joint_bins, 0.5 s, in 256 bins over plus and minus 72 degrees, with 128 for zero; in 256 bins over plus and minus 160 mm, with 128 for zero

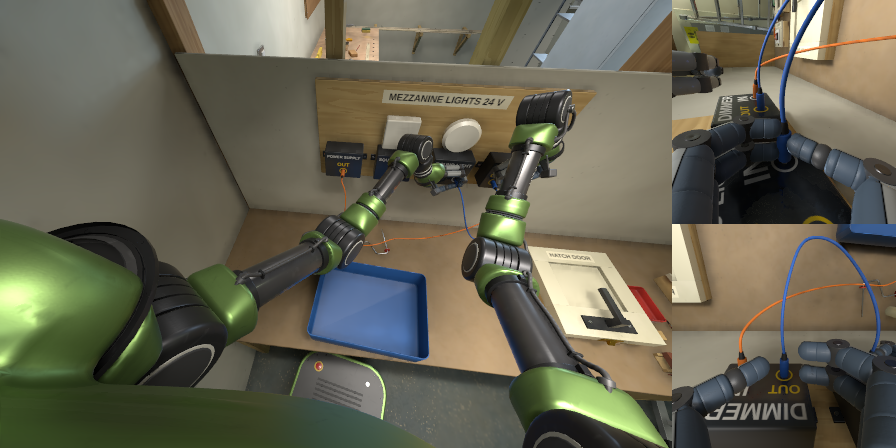R joints 4 53 78 -39 -108 -129, 715 -329 412, 5 1 -100, -28 96 0, 24, tips 0 -21 129, 12 20 131, -12 20 131. L joints -23 51 59 21 -87 -52, 734 -211 358, 25 -91 -33, 1 35 -94, 4, tips 0 11 126, 12 -10 130, -12 -10 130. Torso joints 686. Base. Camera 99 20 884, 56 17 -81, 29 -96 0

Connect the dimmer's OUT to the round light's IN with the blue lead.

128 128 129 128 128 128 49 128 128 128 128 128 128 128 128 128 128 128 129 128 128 128 0 128 128 128 128 128 128 128 128 128 128 128 128 128
